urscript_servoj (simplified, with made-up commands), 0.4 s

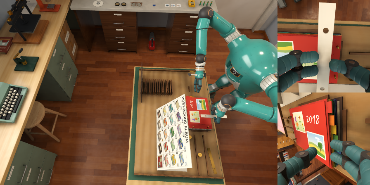R joints 157 53 -134 124 -23 -9 -38, 481 48 889, 28 72 -63, -27 -57 -78, 20, tips 0 -19 145, 12 18 147, -12 18 147. L joints 145 81 -104 97 -65 92 110, 511 283 956, -7 2 -100, 38 93 0, 14, tips 0 16 130, 12 -15 131, -12 -15 131. Torso joints 347. Base. Camera 1105 492 2002, -16 -45 -88, -95 32 0
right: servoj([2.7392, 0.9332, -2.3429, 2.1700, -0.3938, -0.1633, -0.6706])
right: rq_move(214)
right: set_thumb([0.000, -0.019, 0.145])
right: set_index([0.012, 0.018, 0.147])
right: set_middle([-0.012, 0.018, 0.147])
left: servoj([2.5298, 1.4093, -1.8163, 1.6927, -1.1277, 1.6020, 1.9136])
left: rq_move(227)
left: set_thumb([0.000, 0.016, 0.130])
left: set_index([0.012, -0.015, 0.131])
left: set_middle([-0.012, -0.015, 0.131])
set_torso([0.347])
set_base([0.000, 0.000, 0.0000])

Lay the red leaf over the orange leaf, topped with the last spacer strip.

right: servoj([2.6337, 1.1520, -2.2728, 2.2827, -0.5217, -0.2253, -0.7272])
left: servoj([2.5292, 1.4107, -1.8165, 1.6921, -1.1281, 1.6019, 1.9113])
left: rq_move(255)
left: set_thumb([0.000, 0.013, 0.128])
left: set_index([0.012, -0.013, 0.130])
left: set_middle([-0.012, -0.013, 0.130])
